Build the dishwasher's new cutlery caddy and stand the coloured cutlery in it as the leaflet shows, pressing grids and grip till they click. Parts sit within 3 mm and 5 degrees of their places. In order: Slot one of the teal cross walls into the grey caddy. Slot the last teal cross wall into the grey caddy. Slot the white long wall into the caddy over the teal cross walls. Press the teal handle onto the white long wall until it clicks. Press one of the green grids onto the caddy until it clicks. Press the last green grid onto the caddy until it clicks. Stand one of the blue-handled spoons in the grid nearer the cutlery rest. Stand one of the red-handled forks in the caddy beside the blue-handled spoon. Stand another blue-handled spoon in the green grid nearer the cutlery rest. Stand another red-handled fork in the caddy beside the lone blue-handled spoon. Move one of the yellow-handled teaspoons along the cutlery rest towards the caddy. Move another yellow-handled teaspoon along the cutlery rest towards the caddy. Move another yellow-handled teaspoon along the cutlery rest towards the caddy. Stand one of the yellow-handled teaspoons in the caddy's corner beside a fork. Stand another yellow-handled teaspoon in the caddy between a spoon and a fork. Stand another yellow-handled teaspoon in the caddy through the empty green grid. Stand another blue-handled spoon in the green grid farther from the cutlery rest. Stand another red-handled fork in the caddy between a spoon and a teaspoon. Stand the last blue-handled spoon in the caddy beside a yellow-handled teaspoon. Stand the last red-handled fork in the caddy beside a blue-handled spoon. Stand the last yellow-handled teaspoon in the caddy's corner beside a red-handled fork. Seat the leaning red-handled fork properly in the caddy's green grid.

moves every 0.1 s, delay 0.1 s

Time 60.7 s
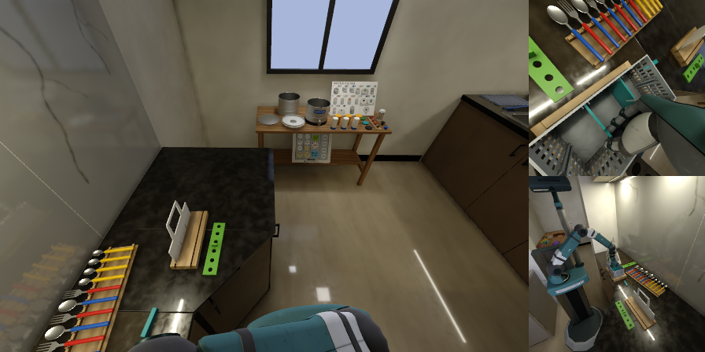C544 R414679222515580442498559581007t516534625i524556626m507556626e477563246

R500503500t500496500i500504500m500504500
Rt500495499i500506500m500507500
Rt500497499i500506500m500505500
Rt500500499
Rt500502500i500501500m500500499
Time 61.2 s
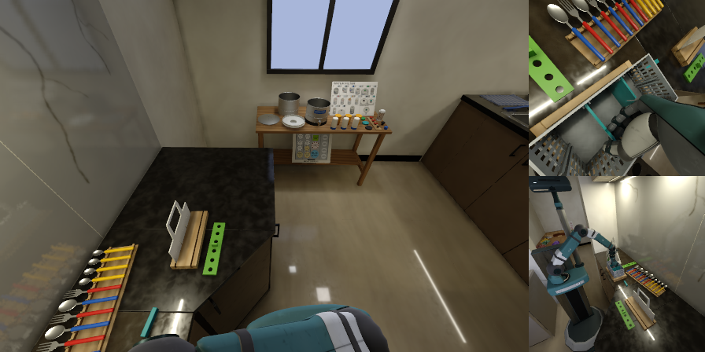C543 R414680222515580442497559581017t516530625i524563626m507562626e476563246

R500497501t500503500i500499500m500499499
R500485500
R501472503t500496500i500504500m500505500
R501464512500504500500
R501465524500508500500
